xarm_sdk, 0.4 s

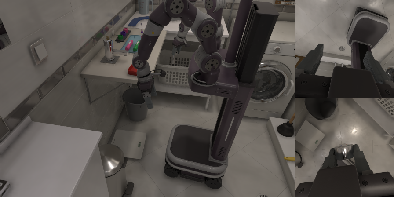R 296 -382 791, 21 -17 -96, -55 -83 3, 39. L 293 309 843, -28 -2 -96, 11 -99 -1, 94. Base. Camera 81 1103 1491, 22 -76 -62, -96 -29 1
right.set_servo_cartesian([296.1, -381.7, 790.8, 178.4, -15.7, -33.1])
right.set_gripper_position(349)
left.set_servo_cartesian([293.3, 309.5, 842.8, -179.6, 16.0, 6.5])
left.set_gripper_position(847)
base.move(0.0, 0.0, 0.0)

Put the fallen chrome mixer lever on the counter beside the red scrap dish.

right.set_servo_cartesian([296.3, -382.0, 814.9, 178.4, -15.8, -33.1])
right.set_gripper_position(259)
left.set_servo_cartesian([293.6, 309.3, 866.9, -179.6, 16.0, 6.5])
left.set_gripper_position(850)
